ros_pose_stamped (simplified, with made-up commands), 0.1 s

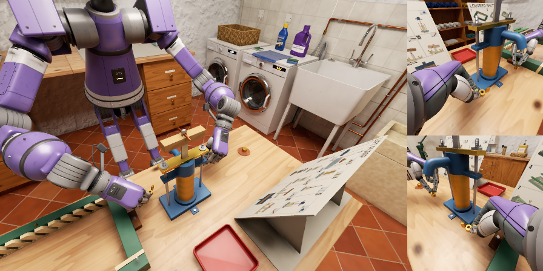R 515 -101 52, -21 46 -86, 90 43 0, 0, tips 15 41 124, 16 55 125, 6 45 63, -10 43 56. L 515 127 71, -19 -46 -86, -93 38 0, 0, tips 15 -40 124, 16 -54 125, 6 -45 63, -10 -43 56. Base. Camera 877 -166 572, -61 48 -63, 58 81 5
right_pose: {position: {x: 0.5147, y: -0.1011, z: 0.0523}, orientation: {x: -0.517, y: -0.815, z: -0.140, w: 0.220}}
right_gripper: {position: 0.0000}
right_thumb: {thumb_x: 0.0149, thumb_y: 0.0410, thumb_z: 0.1242}
right_index: {index_x: 0.0162, index_y: 0.0545, index_z: 0.1254}
right_middle: {middle_x: 0.0064, middle_y: 0.0449, middle_z: 0.0631}
right_ring: {ring_x: -0.0101, ring_y: 0.0432, ring_z: 0.0558}
left_pose: {position: {x: 0.5146, y: 0.1265, z: 0.0707}, orientation: {x: 0.538, y: -0.802, z: 0.144, w: 0.217}}
left_gripper: {position: 0.0000}
left_thumb: {thumb_x: 0.0151, thumb_y: -0.0400, thumb_z: 0.1240}
left_index: {index_x: 0.0163, index_y: -0.0536, index_z: 0.1253}
left_middle: {middle_x: 0.0065, middle_y: -0.0449, middle_z: 0.0628}
left_ring: {ring_x: -0.0102, ring_y: -0.0434, ring_z: 0.0556}
base: {forward: 0.0000, left: 0.0000, turn_left: 0.000}

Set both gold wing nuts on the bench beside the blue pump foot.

right_pose: {position: {x: 0.5128, y: -0.1011, z: 0.0323}, orientation: {x: -0.516, y: -0.817, z: -0.140, w: 0.218}}
right_thumb: {thumb_x: 0.0162, thumb_y: 0.0546, thumb_z: 0.1192}
right_index: {index_x: 0.0184, index_y: 0.0398, index_z: 0.1196}
right_middle: {middle_x: 0.0064, middle_y: 0.0448, middle_z: 0.0629}
left_pose: {position: {x: 0.5114, y: 0.1247, z: 0.0457}, orientation: {x: 0.524, y: -0.811, z: 0.140, w: 0.219}}
left_thumb: {thumb_x: 0.0176, thumb_y: -0.0532, thumb_z: 0.1191}
left_index: {index_x: 0.0186, index_y: -0.0395, index_z: 0.1194}
left_middle: {middle_x: 0.0065, middle_y: -0.0448, middle_z: 0.0626}
left_ring: {ring_x: -0.0102, ring_y: -0.0435, ring_z: 0.0556}
